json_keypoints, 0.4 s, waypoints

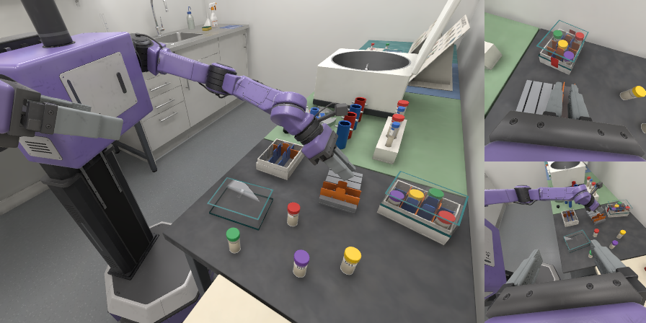R 350 -246 337, 36 74 -57, 91 -40 6, 94. L 750 12 93, 74 -16 -66, -21 -98 0, 16. Camera 643 -482 482, -25 76 -61, 96 26 -6
{"right": {"points": [306.6, -335.0, 405.2, 298.0, -223.5, 333.5, 402.2, -269.3, 340.5]}, "left": {"points": [661.8, 31.6, 171.9, 746.6, -5.1, 93.2, 754.3, 30.1, 93.3]}}

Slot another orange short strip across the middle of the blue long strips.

{"right": {"points": [306.4, -334.5, 405.4, 297.8, -223.1, 333.6, 402.0, -268.9, 340.6]}, "left": {"points": [662.0, 33.5, 144.0, 746.4, -3.8, 65.2, 754.1, 31.4, 65.0]}}
